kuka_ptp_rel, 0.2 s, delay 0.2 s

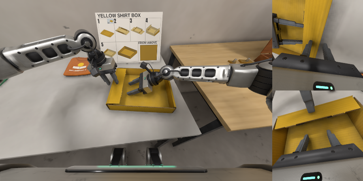R joints 77 36 -103 98 -58 24 -55, 436 32 18, 5 83 -56, 100 -6 0, 61. L joints 81 43 -82 103 -89 81 -124, 440 122 63, 0 -25 -97, 6 97 -25, 36. Torso joints 335. Base. Head 0 52. Camera 114 0 402, 62 0 -78, 0 -100 0

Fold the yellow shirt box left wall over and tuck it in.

R: PTP_REL {A1 -0.09, A2 -0.02, A3 0.09, A4 -0.12, A5 0.08, A6 0.09, A7 -0.12}
L: PTP_REL {A1 0.48, A2 -2.06, A3 -1.30, A4 -0.35, A5 -1.90, A6 1.35, A7 2.02}
L: GRIP(33.3)
